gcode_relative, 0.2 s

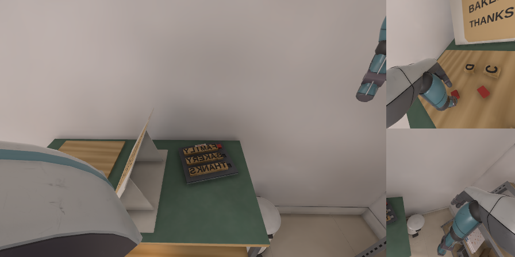R 597 76 1374, 0 0 -100, 100 0 0, 119, tips 21 -14 152, 30 130 154, 6 130 155. L 18 845 877, 2 1 -100, -97 -23 -2, 17, tips 22 -32 153, 23 -84 155, 8 -54 93. Base. Camera 154 65 1493, 53 60 -60, 75 -66 0

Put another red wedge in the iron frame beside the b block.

T2 G91 G1 X-0.4 Y0.3 Z-12.5 A0.0 B0.0 C0.0 S13.1
T2 M100 (thumb) -0.1 -3.7 0.0
T2 M100 (index) 0.7 3.9 0.0
